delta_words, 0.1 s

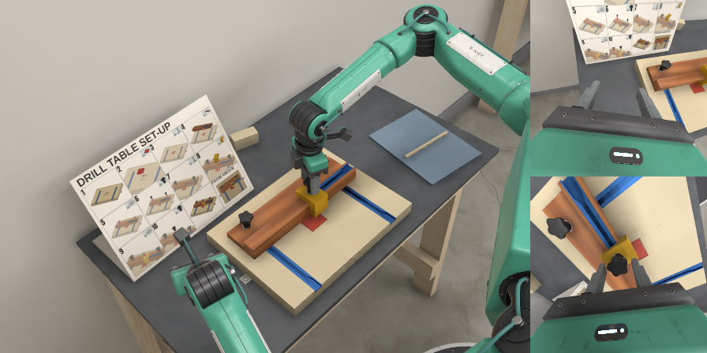R 40 1061 995, 0 100 1, 37 1 -93, 47. L -219 994 706, -30 67 68, 92 2 38, 70. Base. Camera 2013, -5 72 69, 100 7 0

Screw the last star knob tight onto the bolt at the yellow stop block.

R right 0 cw 29 close 15 L right 0 B500500500
